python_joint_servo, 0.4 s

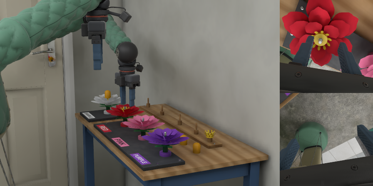R joints 115 72 -85 125 -67 108 -123, 547 -372 362, 0 0 -100, 0 -100 0, 110. L joints 114 45 -116 122 100 -74 109, 637 155 115, -1 0 -100, 61 -79 0, 46. Torso joints 542. Camera 612 -1720 565, 4 98 -21, 100 -4 -1
right.servo_j([2.013, 1.253, -1.491, 2.173, -1.164, 1.893, -2.149])
right.gripper.move(0.110)
left.servo_j([1.987, 0.789, -2.030, 2.138, 1.738, -1.284, 1.911])
left.gripper.move(0.046)
torso.move(0.542)

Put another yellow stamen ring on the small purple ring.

left.servo_j([1.960, 0.661, -2.009, 1.974, 1.781, -1.275, 1.818])
left.gripper.move(0.054)
